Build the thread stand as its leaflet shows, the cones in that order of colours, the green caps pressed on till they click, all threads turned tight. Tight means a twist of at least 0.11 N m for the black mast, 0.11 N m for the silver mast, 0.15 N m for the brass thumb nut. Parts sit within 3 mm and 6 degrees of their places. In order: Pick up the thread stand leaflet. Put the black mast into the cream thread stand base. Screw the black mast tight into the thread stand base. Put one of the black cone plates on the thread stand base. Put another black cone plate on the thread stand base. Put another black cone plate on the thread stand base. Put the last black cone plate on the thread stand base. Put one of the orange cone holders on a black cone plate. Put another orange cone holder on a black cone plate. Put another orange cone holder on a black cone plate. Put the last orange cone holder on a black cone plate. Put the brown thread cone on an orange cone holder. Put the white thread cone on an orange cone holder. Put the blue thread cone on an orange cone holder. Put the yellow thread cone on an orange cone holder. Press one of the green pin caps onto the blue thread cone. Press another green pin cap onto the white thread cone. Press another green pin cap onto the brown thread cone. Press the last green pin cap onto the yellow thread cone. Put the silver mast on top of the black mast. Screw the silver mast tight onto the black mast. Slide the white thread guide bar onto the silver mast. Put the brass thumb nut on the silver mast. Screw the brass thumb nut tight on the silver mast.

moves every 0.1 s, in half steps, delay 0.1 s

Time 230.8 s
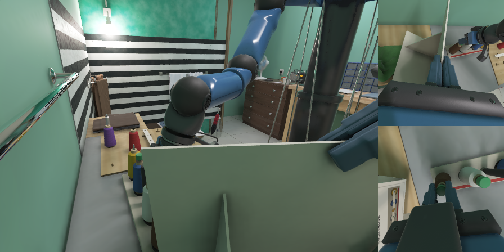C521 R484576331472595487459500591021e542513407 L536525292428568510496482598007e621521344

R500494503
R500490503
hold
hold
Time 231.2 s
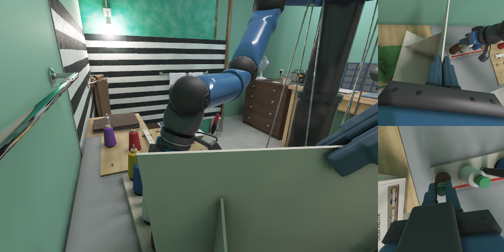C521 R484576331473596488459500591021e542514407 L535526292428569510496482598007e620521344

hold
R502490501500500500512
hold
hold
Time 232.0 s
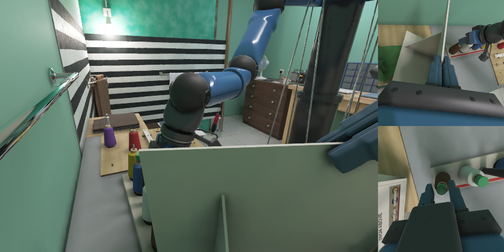C521 R484574332473595488459500591033e542513407 L536525292428569510496482598007e620521344

hold
hold
hold
hold
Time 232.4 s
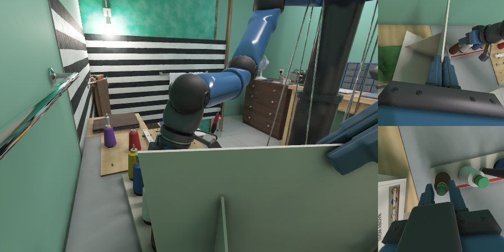C521 R484575332473596488459500591033e542513407 L535526292428569510496482598007e620521344

R502498501
hold
R503498500
hold
hold
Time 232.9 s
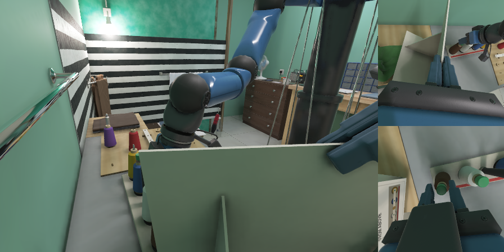C521 R484575332473596488459500591033e542513407 L535525292428569510496482598007e620521344

hold
R509474520
R517454542
R517474571503500497500
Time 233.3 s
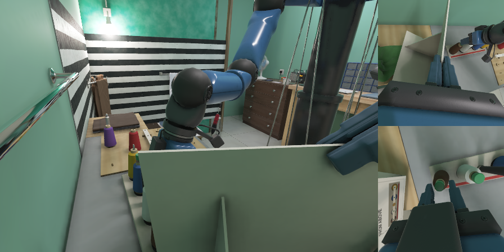C521 R486571334473595488459500591033e543516409 L535526292428569510496482598007e620521344

R514504597502500494500
R511520610502500494500
R510522608502500494500
R510520608505500494500
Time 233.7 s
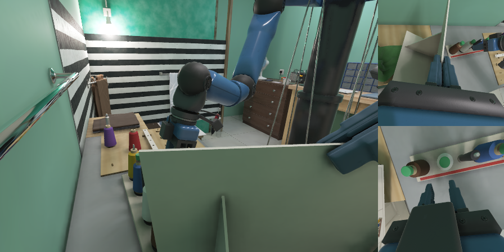C521 R489572355476597489459500591033e548530423 L535525292428569510496482598007e621521344

R511520610505500494500
R513522608502500494500
R511522607502500494500
R511520607504500495500
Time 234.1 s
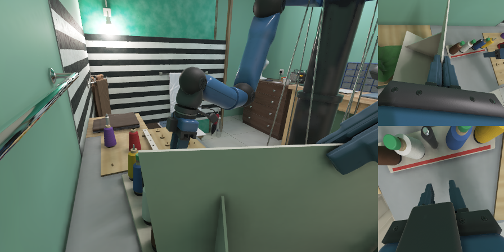C521 R491576379481598491458500591033e554539440 L535526292428569510496482598007e620521344

R510520608504500495500
R510520608505500494500
R511520607505500494500
R512520605502500494500
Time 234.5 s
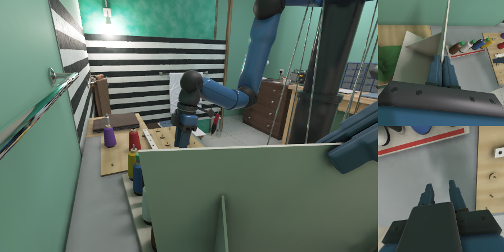C521 R493581403485599493458500591033e562544453 L535525292428569510496482598007e620521344

R511520607502500494500
R511520607504500495500
R511520607504500495500
R511520607504500495500
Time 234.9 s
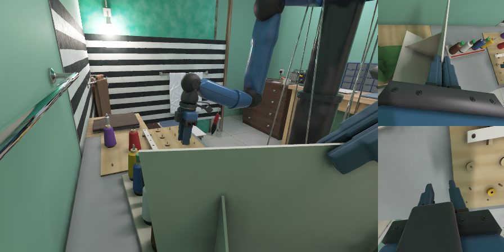C521 R496586427489599495458500591033e571547463 L535525292428569510496482598007e621521344

R512520605504500495500
R511520607505500494500
R510520606505500494500
R511520607504500495500
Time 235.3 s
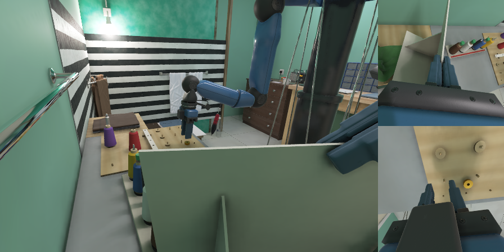C521 R498590451493600497458500591033e579547467 L535525292428569510496482598007e620521344

R511520607504500495500
R509520603505500494500
R508518594
R507514580504500495500
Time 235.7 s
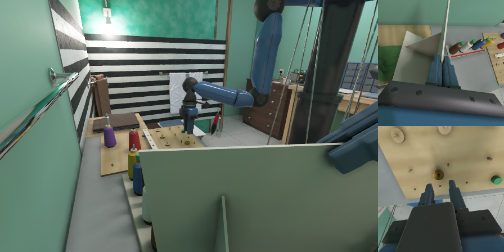C521 R501594473497600498458500591033e581547467 L535525292428569510496482598007e620521344

R505512566
R502508548504500498500
R502504532
R502502517
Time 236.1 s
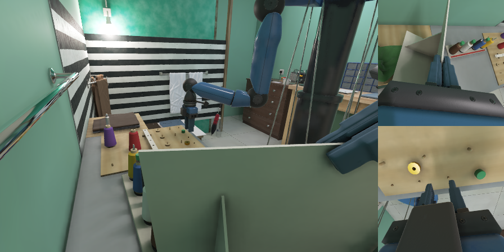C521 R502597486499600500458500591033e579547467 L535525292428569510496482598007e620521344

hold
hold
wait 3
R497500500
hold
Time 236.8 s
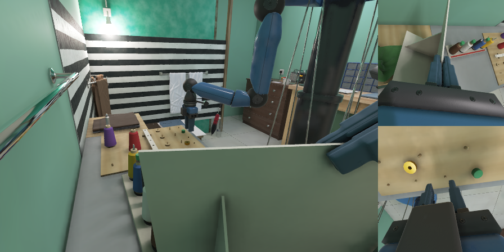C521 R502597488499600500458499591033e579547467 L535525292428569510496482598007e620521344

hold
hold
B499497500
B495489499
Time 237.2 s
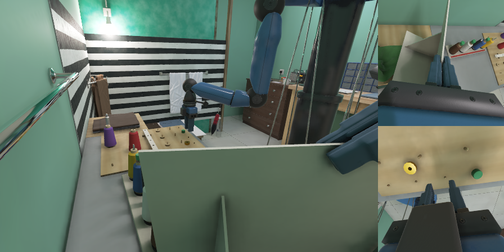C521 R501597488499600500458499591033e579547467 L535526292428569510496482598007e620521344

B491478498
B488470497
B486466496
B486468496
